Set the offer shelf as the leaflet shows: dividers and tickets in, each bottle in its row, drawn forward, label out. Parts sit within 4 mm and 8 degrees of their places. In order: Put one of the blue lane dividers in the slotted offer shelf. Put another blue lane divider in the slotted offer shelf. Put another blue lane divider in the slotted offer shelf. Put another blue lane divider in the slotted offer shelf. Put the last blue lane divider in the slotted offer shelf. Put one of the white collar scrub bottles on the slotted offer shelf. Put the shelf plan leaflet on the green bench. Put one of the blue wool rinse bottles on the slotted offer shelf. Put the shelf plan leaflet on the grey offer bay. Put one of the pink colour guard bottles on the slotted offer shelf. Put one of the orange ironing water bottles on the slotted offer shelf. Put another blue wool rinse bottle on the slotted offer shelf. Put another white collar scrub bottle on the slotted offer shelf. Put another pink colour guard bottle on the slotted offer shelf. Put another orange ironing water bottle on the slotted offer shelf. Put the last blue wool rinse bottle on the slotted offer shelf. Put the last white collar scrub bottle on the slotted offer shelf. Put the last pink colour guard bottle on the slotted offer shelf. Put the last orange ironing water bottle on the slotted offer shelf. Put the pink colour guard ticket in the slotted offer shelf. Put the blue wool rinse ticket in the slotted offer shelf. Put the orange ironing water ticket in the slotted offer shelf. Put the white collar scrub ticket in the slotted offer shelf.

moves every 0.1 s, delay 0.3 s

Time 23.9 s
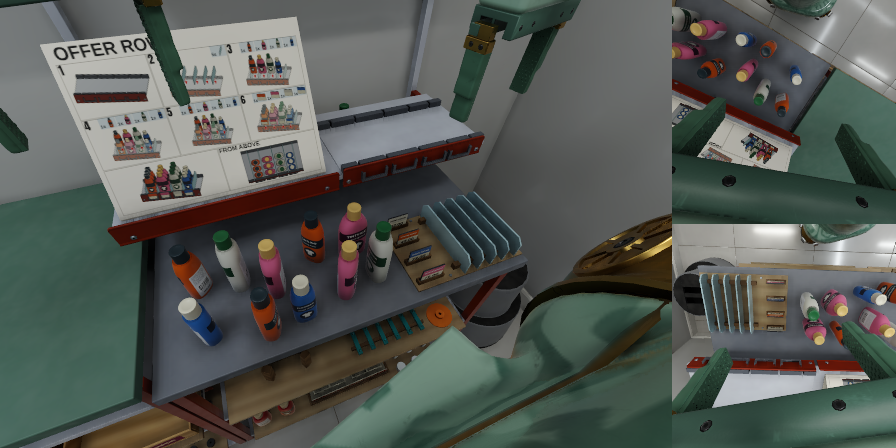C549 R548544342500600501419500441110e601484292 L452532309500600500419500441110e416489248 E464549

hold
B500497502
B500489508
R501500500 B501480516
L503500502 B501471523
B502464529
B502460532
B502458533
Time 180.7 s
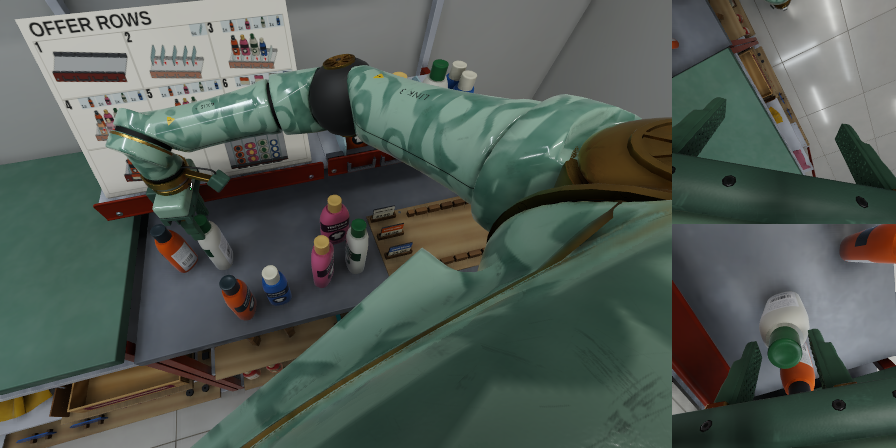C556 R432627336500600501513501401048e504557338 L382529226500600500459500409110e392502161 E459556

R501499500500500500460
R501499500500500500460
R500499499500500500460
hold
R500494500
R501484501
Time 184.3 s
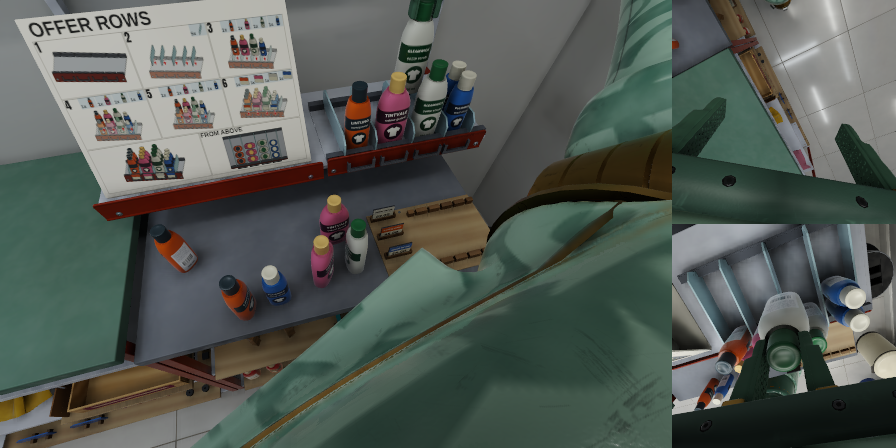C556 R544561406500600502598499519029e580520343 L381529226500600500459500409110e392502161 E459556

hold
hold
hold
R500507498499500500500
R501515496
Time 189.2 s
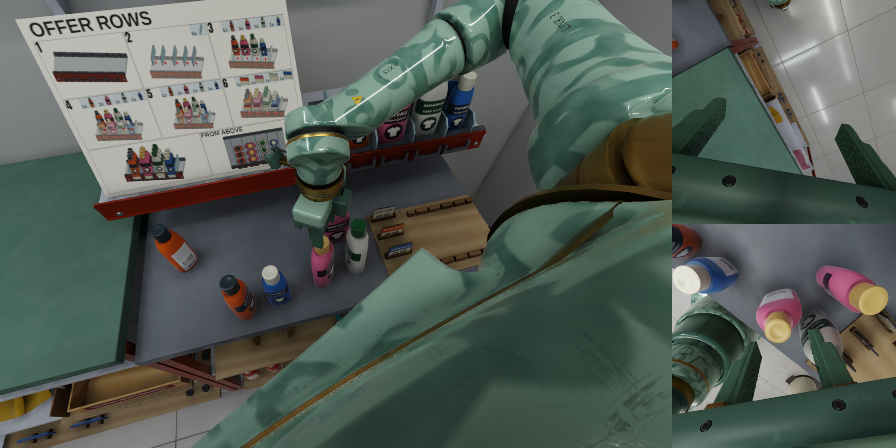C556 R494618326500600502532498595048e556537353 L382529226500600500459500409110e392502161 E459556

hold
R500508500
R500517501
R500520501
R501518500e494506500
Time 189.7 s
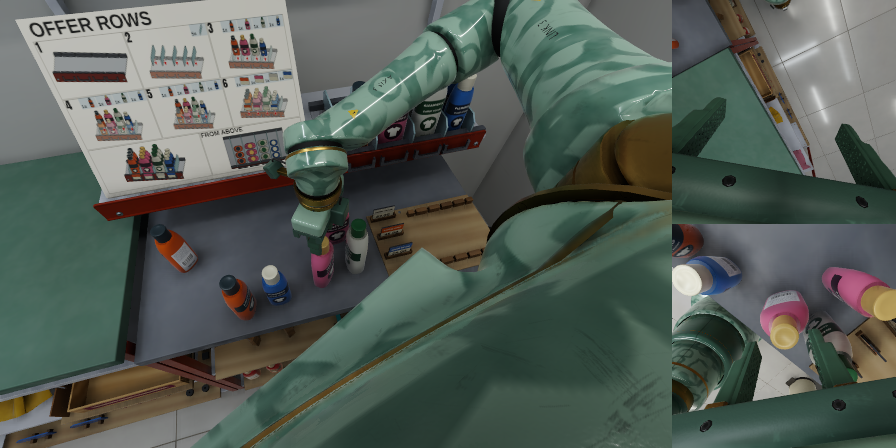C556 R493621325499600502532498595048e554538353 L381529226500600500459500409110e392502161 E459556

R500511500500500500500e495503500
hold
hold
hold
R501500500500500500460
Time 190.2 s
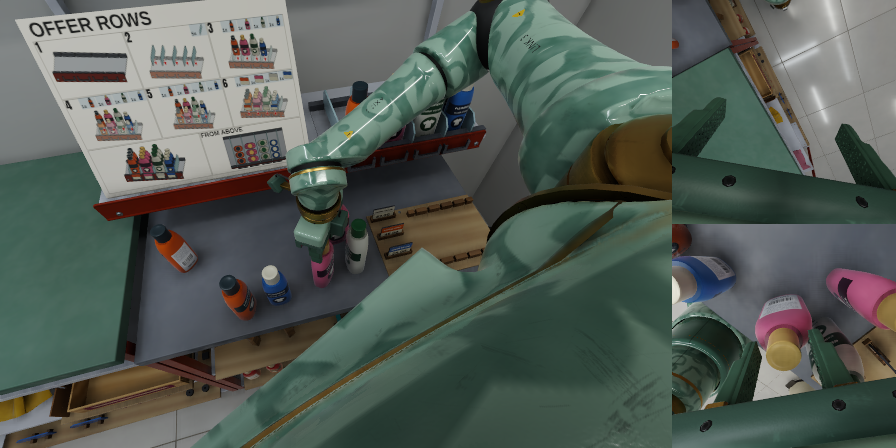C556 R493630325499600502532499595048e552542353 L381529226500600500460500409110e392502161 E459556

R501500500500500500460
R500500499500500500460
hold
R500494500
R500483500
R499470504499502501500
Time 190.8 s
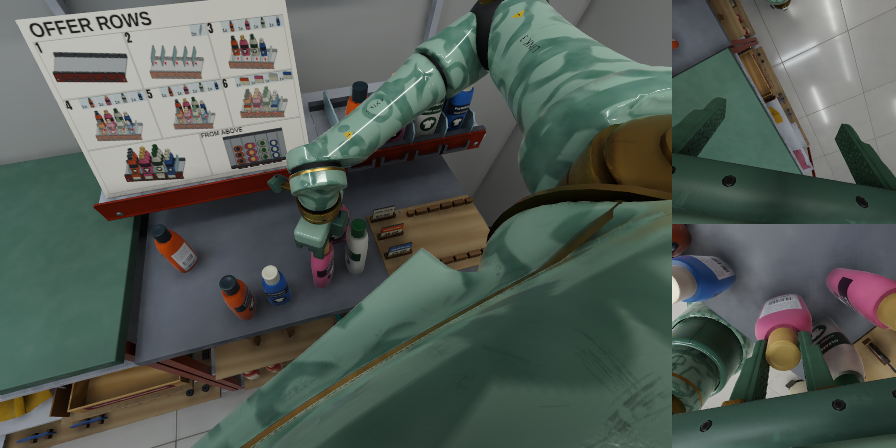C556 R493630325500600502532498595029e552542353 L381529226500600500459500409110e392502161 E459556

R498459510499504501500
R496452516498507501500
R495447522498510502500
R495444527498512502500
R496444529498513502500
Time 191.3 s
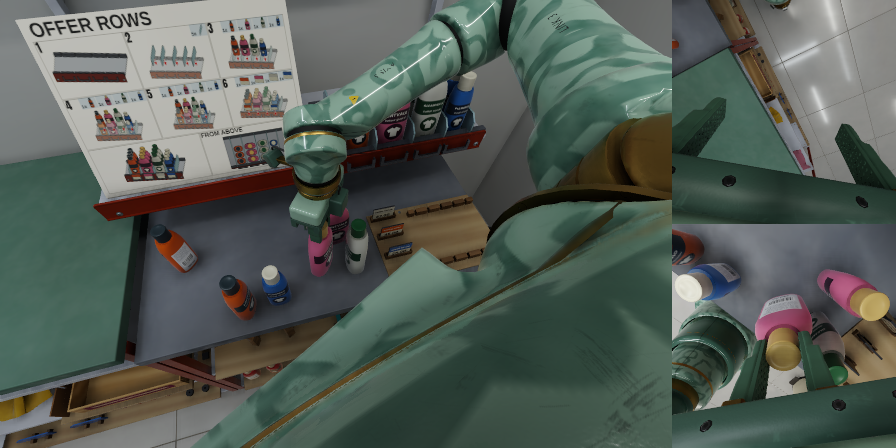C556 R492615328499600500536500593029e556536352 L381529226500600500459500409110e392502161 E459556

R498448533498514502500
R501452539500514502500e513482494
R504455545501514501500e510481494
R505457548502513501500
R506459549503513502500
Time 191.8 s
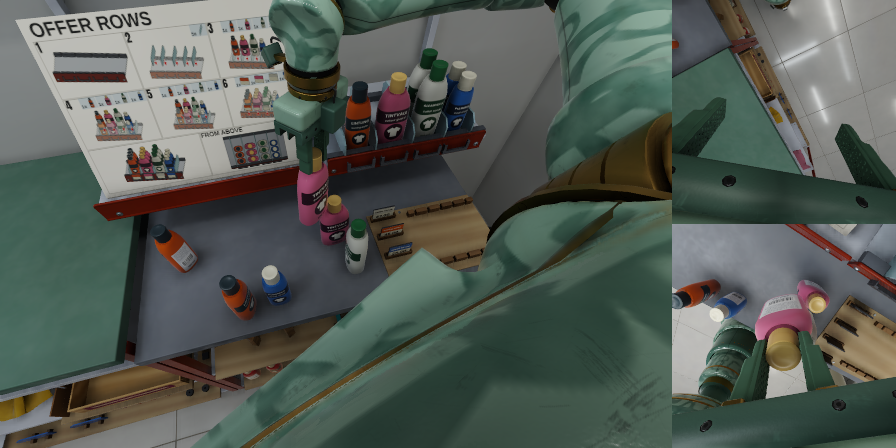C556 R491584347494600497559506581029e567523349 L381529226500600500459500409110e392502161 E459556

R508462550504513502500
R511465552504514502500
R513470553504514502500
R519479551503514501500
R527491545502514499500
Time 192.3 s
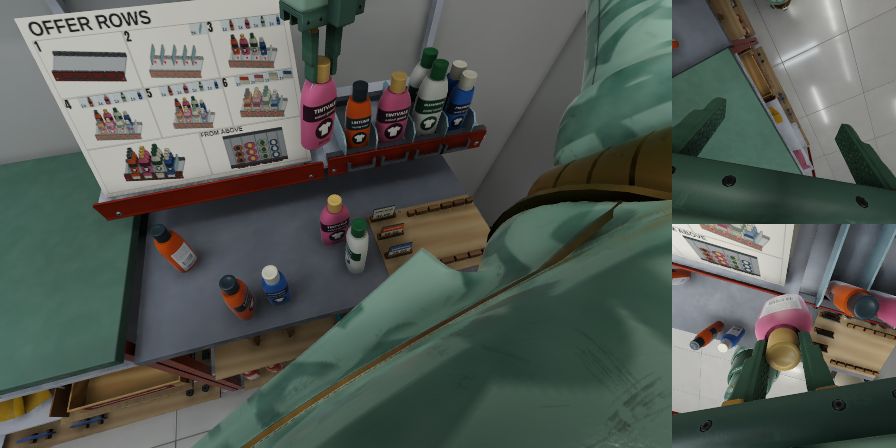C556 R495562373491600503577505564029e569515347 L382529226500600500459500409110e392502161 E459556

R538501540500516497500
R548510533498517495500
R551515525497517494500
R545517516497514495500
R533517509498510496500
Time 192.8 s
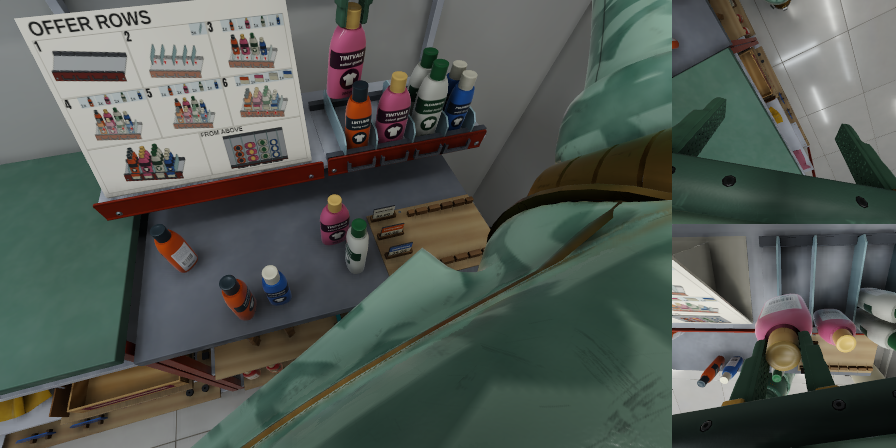C556 R513559396495600505592503540029e570515346 L382529226500600500459500409110e392502161 E459556

R519518504499506497500
R508514501
R503506500
hold
hold
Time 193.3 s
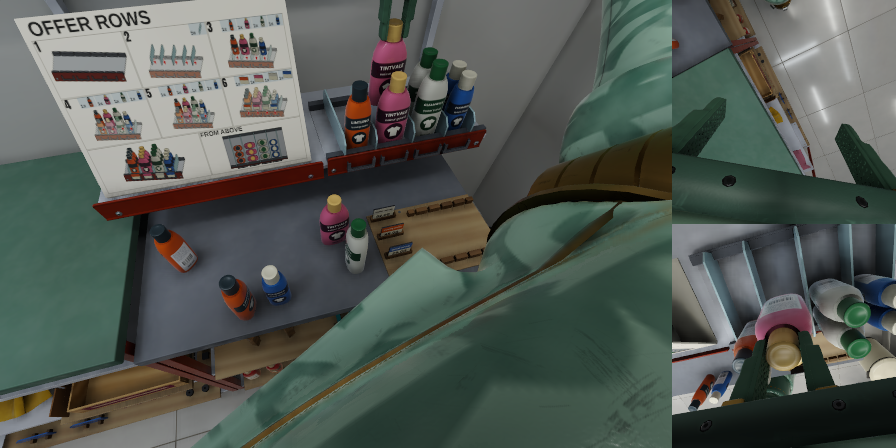C556 R527567401501600501597499524029e574519346 L382529226500600500459500409110e392502161 E459556

hold
R501507497
R502515495
R502523496499500501500
R501526497
R500523498
